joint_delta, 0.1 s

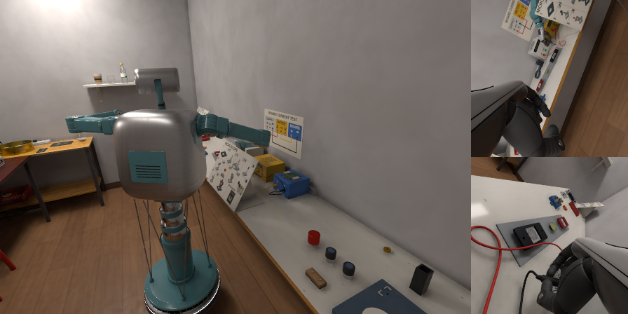R joints 58 60 -77 97 49 -33 11, 531 -299 56, 16 -13 -98, 80 59 5, 1, tips 17 34 107, 19 56 108, 6 45 63. L joints 94 88 -88 105 115 -55 -71, 458 401 254, 32 10 -94, -29 96 0, 9, tips 18 -30 106, 18 -64 108, 6 -44 74. Torso joints 309. Base. Camera -998 -537 698, 92 15 -36, 15 -99 -4

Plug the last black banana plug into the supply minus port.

R465478500483398503609499t501505498i501494496m500500500 L501501501501499499501501t500500500i500500500m500500500 B500500500
